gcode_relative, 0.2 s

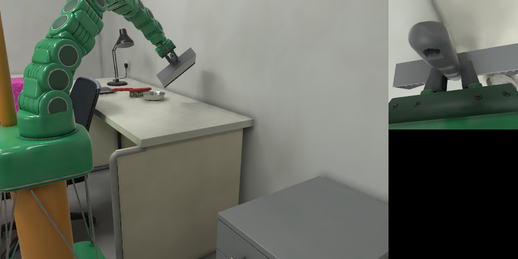R 784 443 1024, 62 1 -78, -76 23 -61, 26. Camera -97 -1087 1188, 53 80 -30, 84 -55 1

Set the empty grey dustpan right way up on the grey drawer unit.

G91 G1 X-2.9 Y-47.2 Z-2.6 A5.6 B1.8 C-3.1 S0.0
